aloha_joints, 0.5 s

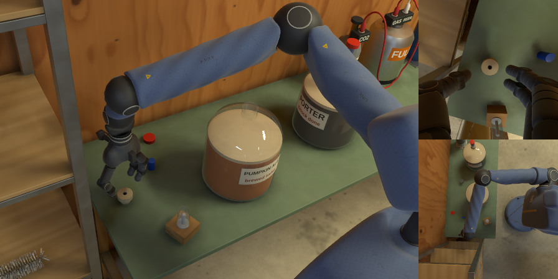R joints 112 -12 -110 85 -67 23 -109, 667 327 795, 0 0 -100, 46 -89 0, 66, tips 0 -45 177, 15 43 178, -15 43 178. Torso joints 486. Camera -181 530 1844, 62 -34 -71, -40 -91 9
[1.957, -0.212, -1.920, 1.478, -1.171, 0.406, -1.907, 0.43, 0.000, -0.045, 0.177, 0.015, 0.043, 0.178, -0.015, 0.043, 0.178, 0.486]

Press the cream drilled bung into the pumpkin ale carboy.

[1.943, -0.214, -1.930, 1.476, -1.165, 0.394, -1.904, 0.43, 0.000, -0.045, 0.177, 0.015, 0.044, 0.178, -0.015, 0.044, 0.178, 0.486]
